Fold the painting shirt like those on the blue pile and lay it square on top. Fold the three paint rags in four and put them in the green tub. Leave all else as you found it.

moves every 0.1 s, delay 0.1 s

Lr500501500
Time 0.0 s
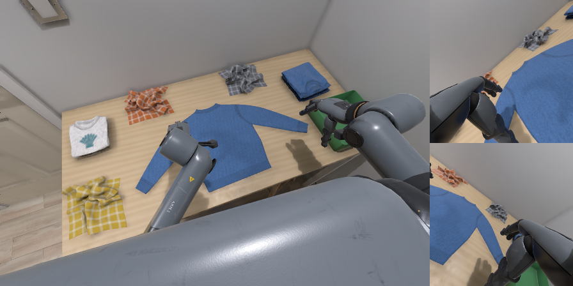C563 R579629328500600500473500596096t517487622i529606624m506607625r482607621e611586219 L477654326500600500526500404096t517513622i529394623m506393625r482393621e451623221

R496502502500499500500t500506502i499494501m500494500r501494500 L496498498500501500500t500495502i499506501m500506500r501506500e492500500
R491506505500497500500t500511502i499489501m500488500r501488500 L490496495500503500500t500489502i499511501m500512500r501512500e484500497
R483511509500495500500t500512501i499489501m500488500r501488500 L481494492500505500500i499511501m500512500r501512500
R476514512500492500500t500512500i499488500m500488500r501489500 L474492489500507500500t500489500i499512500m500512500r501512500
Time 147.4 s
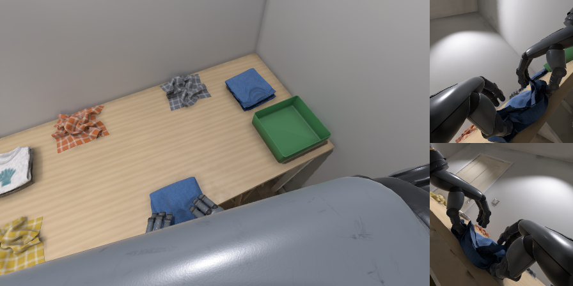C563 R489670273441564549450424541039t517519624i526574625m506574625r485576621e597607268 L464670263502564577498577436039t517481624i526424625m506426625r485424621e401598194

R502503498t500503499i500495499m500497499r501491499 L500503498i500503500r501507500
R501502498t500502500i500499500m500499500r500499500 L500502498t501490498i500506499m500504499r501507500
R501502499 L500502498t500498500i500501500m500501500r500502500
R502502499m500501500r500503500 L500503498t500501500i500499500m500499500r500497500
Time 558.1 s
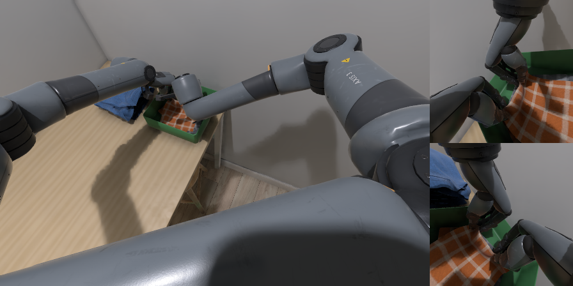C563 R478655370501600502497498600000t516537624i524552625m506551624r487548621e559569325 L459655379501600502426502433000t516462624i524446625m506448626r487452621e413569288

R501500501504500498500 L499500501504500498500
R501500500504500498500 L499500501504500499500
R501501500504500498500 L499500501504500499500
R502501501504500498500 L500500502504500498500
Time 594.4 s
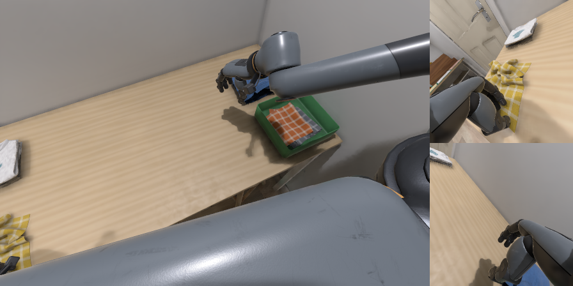C563 R514621351500600500428500570055t517511623i527582625m506582625r484583621e608536301 L364662231499600500596501471020t517472623i525436625m506436624r486436621e380530203

Lt500497500i500505500m500505500r500505500
Lt500497500i500505500m500505500r500505500
Lt500496500i499505500m500505500r500505500
Lt500496500i499506500m500505500r500505500
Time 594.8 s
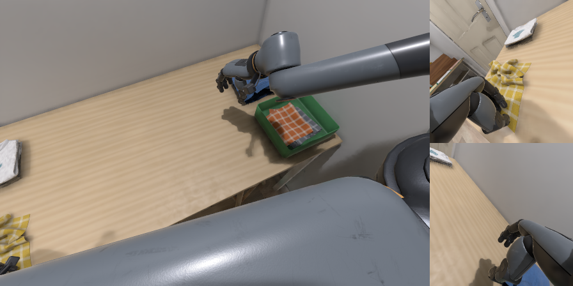C563 R514621351500600500428500570055t517511623i527582625m506582625r484583621e608536301 L364662231499600500596501471009t517468623i524443625m506443625r487443621e380530203

Lt500496500i499506500m500505500r500505500
Lt500496501m500504500
Lt500496500
Lt500495500
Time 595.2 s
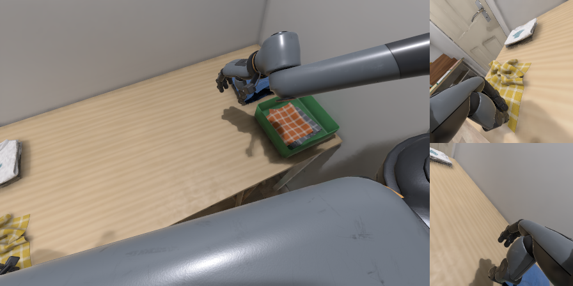C563 R514621351500600500428500570055t517511623i527582625m506582625r484583621e608536301 L364662231499600500596501471000t517464624i524448625m506448625r487448621e380530203

Lt500495500
Lt500493498i500504498m500502499
Lt502484494i499509496m500505498
Lm500504498
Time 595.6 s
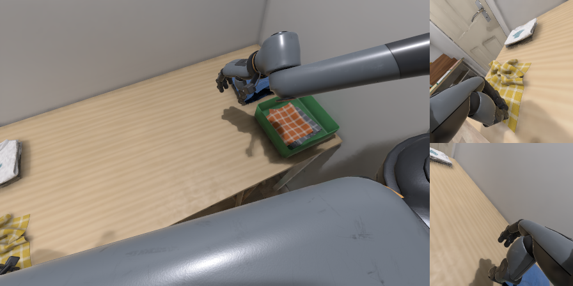C563 R515621351500600500428500570055t517511623i527582625m506582625r484583621e608536301 L364662231499600500596501471000t517458623i524449625m506450624r487448621e380530203

Lt501491497i500506498m500502499
L500499500t501495498i500503499m500499500r500498500
L500498500t500505499i501494500m500493500r499492501
L500497500t500516501i501486501m500480503r499483501
L500496499t500519501i502483501m500485501r499487500
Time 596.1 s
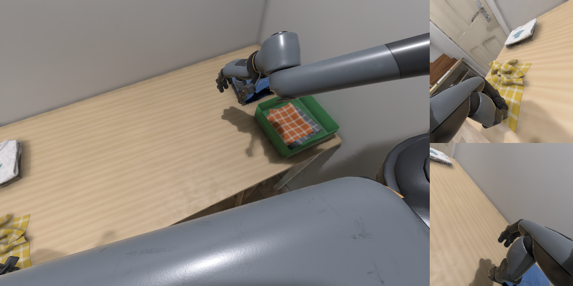C563 R515621351500600500428500570055t517511623i527582625m506582625r484583621e609536301 L364662231499600500596501471003t517463623i524444625m506443625r486441622e381529203

L500496499t500515501i501486500m500489500r499493499
L500496500t500507500m500495498r500495499
L500497500t500501500
L500497500
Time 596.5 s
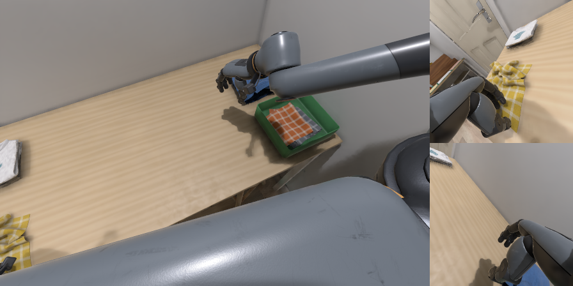C563 R514621351500600500428500570055t517511623i527582625m506582625r484583621e608536302 L364660231499600500596501471029t517477624i526430625m506431624r486432621e381528202

L500497499
hold
hold
hold
hold
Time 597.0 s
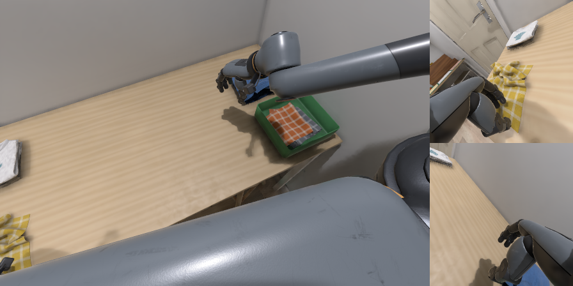C563 R514621351500600500428500570055t517511623i527582625m506582625r484583621e609536301 L364659231499600500596501471030t517476624i526430625m506430624r485430621e382527201

L500500501
R500500500500499500500 B500500501
R499500500 L501500501 B500500502
R498500500 L501500501 B500500504
R498500500 L500500501501501500500 B500500505
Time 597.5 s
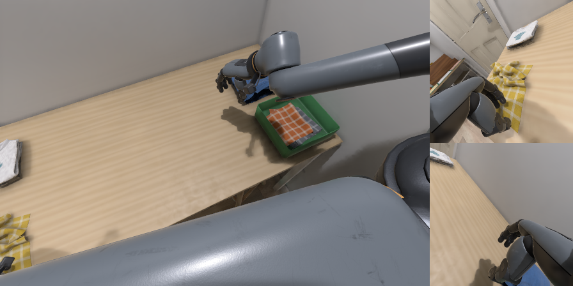C563 R514621351500600500428500569055t517511623i527582625m506582625r484583621e608536302 L364659231499600500596501471030t517476624i526430625m506430624r485430621e382527201

R498500500 L500500502 B500500505
L500500503 B500500505
R499500500 L500500504500501500500 B500500505
R499500500500499500500 L501500505 B500500506
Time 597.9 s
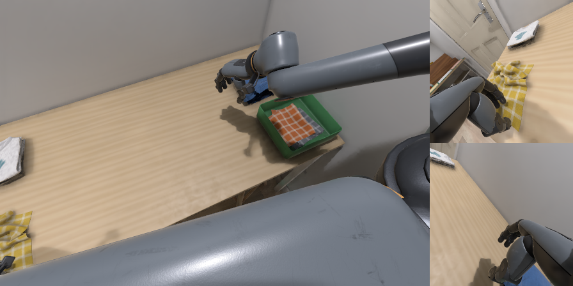C563 R514621351500600500428500569055t517511623i527582625m506582625r484583621e608536302 L364659232499600501595501470030t517476624i526430625m506430624r485430621e382528202

L501500505 B500500507
R499500500 L500500505500501500500 B500500507
L500500506 B500500507
R499499500 L500500507500501500500 B500500508
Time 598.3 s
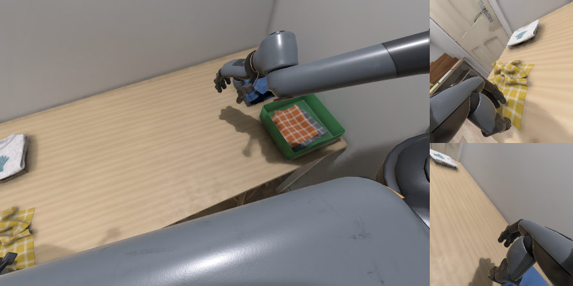C563 R513621351500600500427500568055t517511623i527582625m506582625r484583621e608536303 L364660235499600501595501468030t517476624i526430625m506430624r485430621e381528202

L501500507500502500500 B500500508
R499500500 L501500507 B500500508
L501500508500502500500 B500500508
L501500508 B500500509
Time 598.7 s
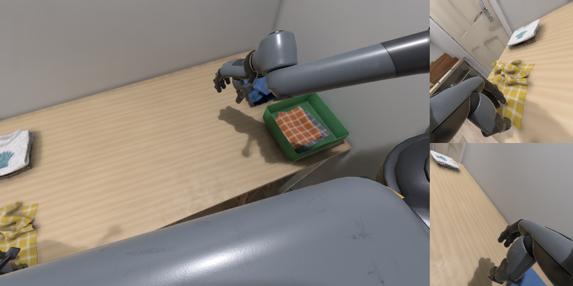C563 R513621351500600500427500568055t517511623i527582625m506582625r484583621e608536303 L365660238499600501594501466030t517476624i526430625m506430624r485430621e381529203

R499500500 L501500507500501500500 B500500509
L501500508500502500500 B500500509
L501500509 B500500509
L502500508500502500500 B500500509
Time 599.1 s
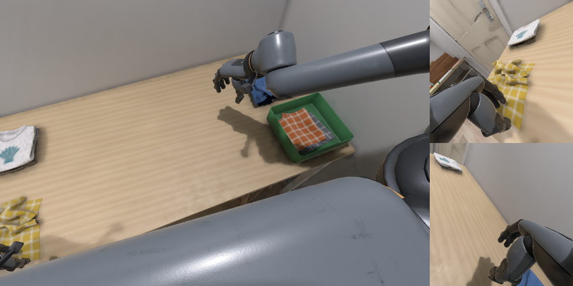C563 R512621351500600500427500568055t517511623i527582625m506582625r484583621e608536303 L365660241499600501593501464030t517476624i526430625m506430624r485430621e381529203

L502499508500502500500 B500500509
L501499509 B500500509
L501500509500502500500 B500500509
R501500500 L502500508 B500500509
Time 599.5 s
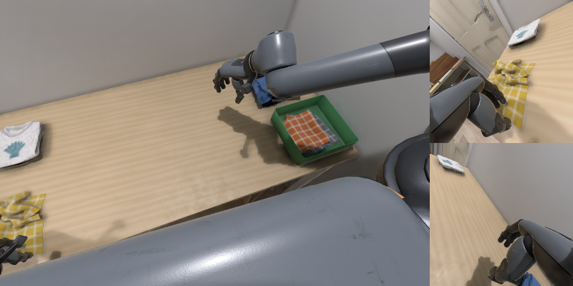C563 R512621351500600500427500568055t517511623i527582625m506582625r484583621e608536303 L366659245499600501592501462030t517476624i526430625m506430624r485430621e380530204

L502500508500502500500 B500500508
L502500508 B500500507
R501500500 L501500508500501500500 B500500507
L502500508500502500500 B500500507
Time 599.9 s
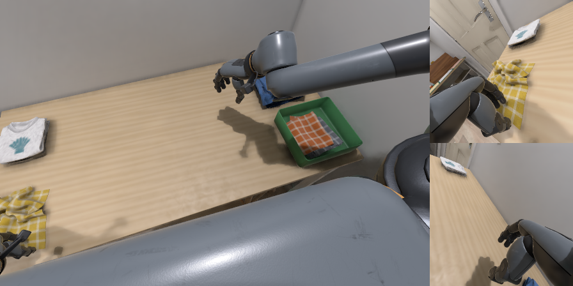C563 R513621351500600500427500568055t517511623i527582625m506582625r484583621e608536303 L367659248499600501591501459030t517476624i526430625m506430624r485430621e380531205

L502500507 B500500507
R501500499 L501500506500501500500 B500500506
L501500505500501500500 B500500506
R502500500 L501500505500502500500 B500500505
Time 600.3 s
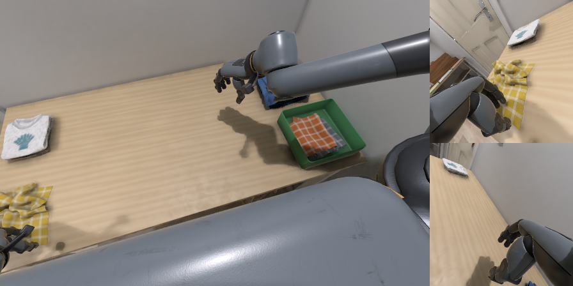C563 R513621351500600500427500568055t517511623i527582625m506582625r484583621e608536302 L367660251499600500590501457030t517476624i526430625m506430624r485430621e379531206

L501499506 B500500504
R502500500 L501499506 B500500503
R501500500500501500500 L502500505500501500500 B500500503
R501500500 L501500503
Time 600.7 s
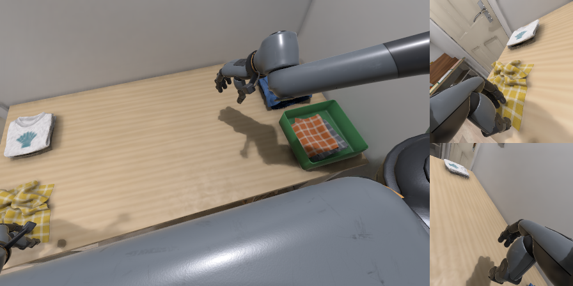C563 R514621351500600500428500569055t517511623i527582625m506582625r484583621e608536302 L368659253499600500590501456030t517476624i526430625m506430624r485430621e379532206

R501499499 L500500502 B500500502
L500500502
R501500500 L501500504500501500500 B500500502
R500500500 L502500506 B500500505
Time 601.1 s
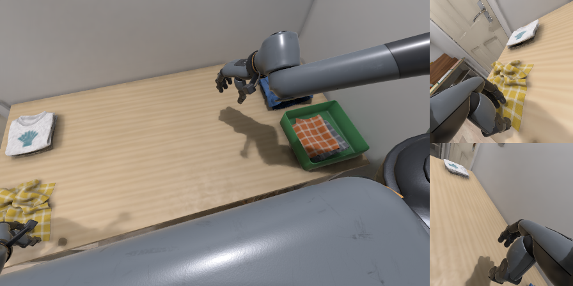C563 R514620351500600500428500569055t517511623i527582625m506582625r484583621e608536302 L368659255499600500589501455030t517476624i526430625m506430624r485430621e379532207

R497500500500499500500 L502500506500501500500 B500500510
R492500501 L502500505500501500500 B500500514
R491500501500498500500 L501500504500501500500 B500500515
R495500500 L501500505500501500500 B500500512
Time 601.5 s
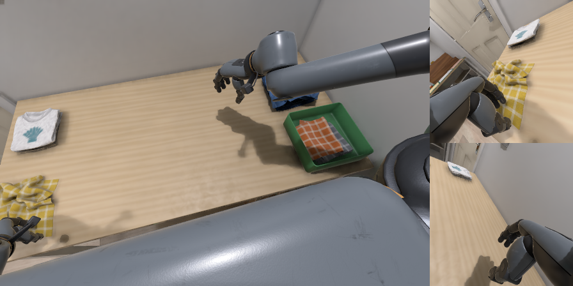C563 R512621351500600500427500568055t517511623i527582625m506582625r484583621e608536302 L369659257499600500589501454030t517476624i526430625m506430624r485430621e378533208

R501500500500500500500 L501500506500502500500 B500500507
R507500500500502500500 L503500508
R510500499 L503499509500502500500
R508500499500502500500 L503499508
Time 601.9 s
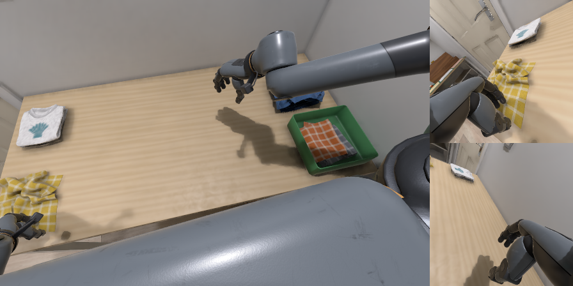C563 R514621351500600500427500569055t517511623i527582625m506582625r484583621e608536302 L369659260499600500587501451030t517476624i526430625m506430624r485430621e378534208

R504500499 L501500504
L500500502
hold
hold
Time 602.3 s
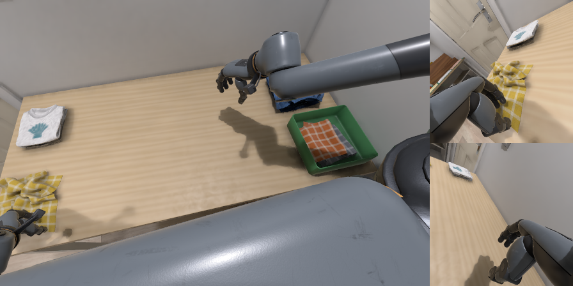C563 R515621351500600500428500570055t517511623i527582625m506582625r484583621e609536301 L370659262499600500587501451030t517476624i526430625m506430624r485430621e378534209

L500500500
L500503500
L500507501
L500508501
L501508501500501501500
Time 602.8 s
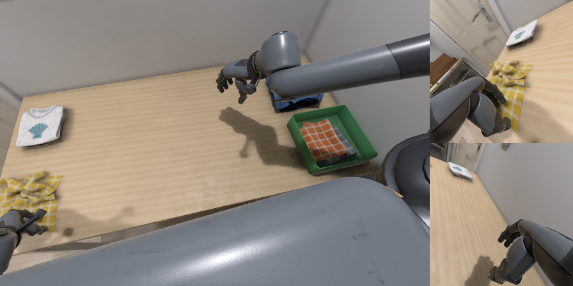C563 R515621351500600500428500569055t517511623i527582625m506582625r484583621e609536301 L370661262499600500587501451030t517476624i526430625m506430624r485430621e377536210

hold
L500501499500500500500
L500500499
hold
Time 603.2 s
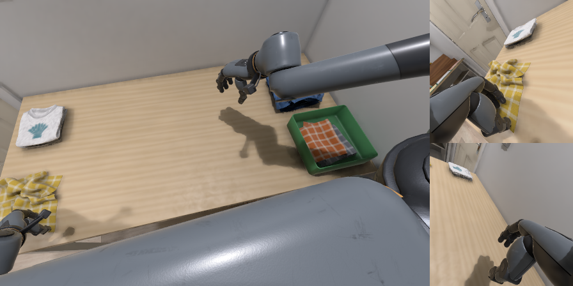C563 R515621351500600500428500569055t517511623i527582625m506582625r484583621e609536301 L370663262499600500587501450030t517476624i526430625m506430624r485430621e377537211

hold
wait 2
L500501500
L500503500
L500503500
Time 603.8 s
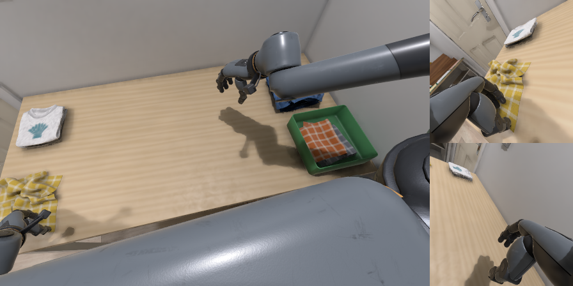C563 R515621351500600500428500569055t517511623i527582625m506582625r484583621e609536301 L370664262499600500587501451030t517476624i526430625m506430624r485430621e376537211

L500502500
hold
hold
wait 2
L500501500
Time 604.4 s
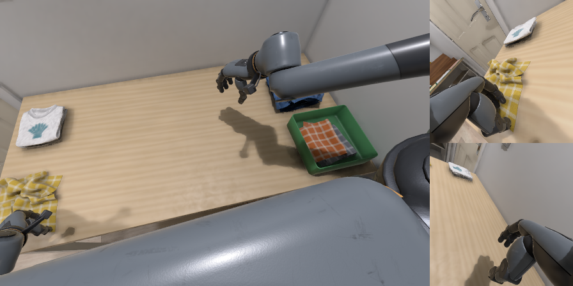C563 R515621351500600500428500569055t517511623i527582625m506582625r484583621e609536301 L370664262499600500587501451030t516476624i526430625m506430624r485430621e376538212

L500502500
L500502500
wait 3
L500503500
Lt501500500
hold
L500502500
hold
hold
Lt501495500i499505500m500504500r500505500
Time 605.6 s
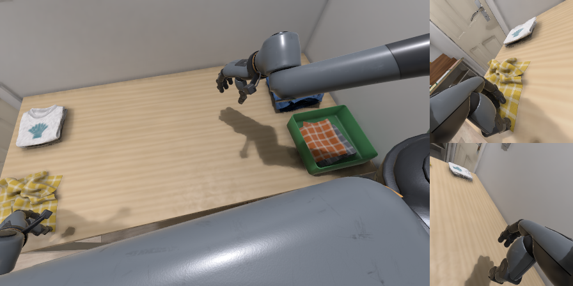C563 R515621351500600500428500569055t517511623i527582625m506582625r484583621e609536301 L370664262499600500587501451030t516477624i526430625m506430624r485430621e376538212

Lt500495500
Li499506500m500504500
L500503500t500496500i499506500m500504500r500505500
Lt500496500i499506500m500504501r500505500
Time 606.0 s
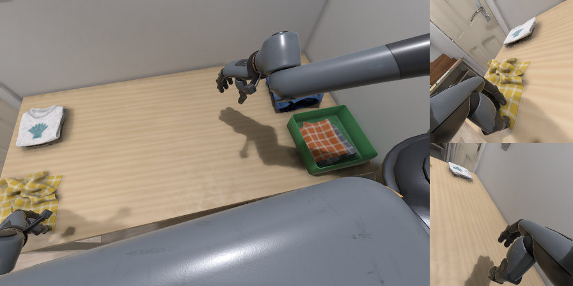C563 R515621351500600500428500569055t517511623i527582625m506582625r484583621e608536301 L370664262499600501587502451021t516473624i525436625m506435624r486435621e376538212

Lt500495500i499506500m500504501
L500503499t500495500i499507499m500505500r500505500
Lt500495500i499507500m500506500r500505500
L500502499t501495500i499506500m500506500r500505500
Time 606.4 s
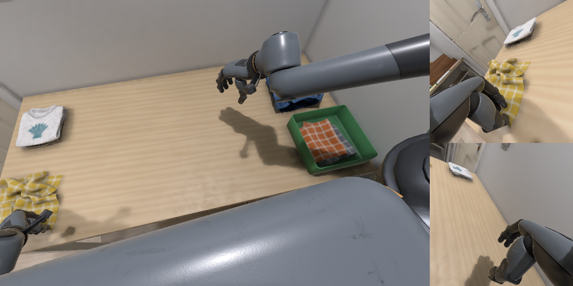C563 R515621351500600500428500569055t517511623i527582625m506582625r484583621e608536301 L370664262499600501587501450010t516468624i524443625m506440625r486442621e376538212

Lt501494500i499506500m500506500r500505500
L500503499t500494500i499507499m500506500r500505500
Lt500494500i499507499m500506500r500505500
Lt500494500m500506500r500505500
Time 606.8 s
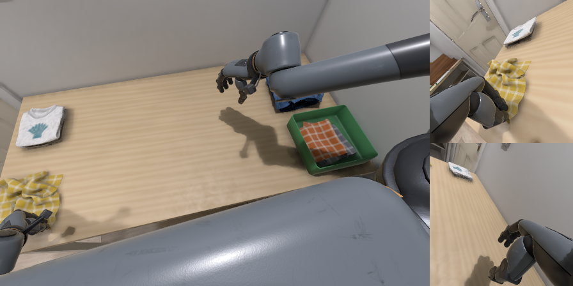C563 R515621351500600500428500569055t517511623i527582625m506582625r484583621e609536301 L370664262499600501587502450000t517463624i524449625m506447625r487447621e376538212

Lt500493499m500505499r500505500
Lt500492499
Lt501487496i500505498m500504498
Lt503477491i499511496m500507497
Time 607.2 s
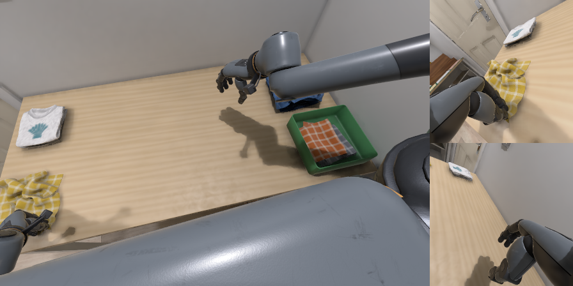C563 R514621351500600500428500569055t517511623i527582625m506582625r484583621e608536301 L370664262499600501587501450000t516460625i524450625m506450625r487452621e376538212

L499502500t504469486i499517493m500510495
L499502500
hold
L500502499i499517492
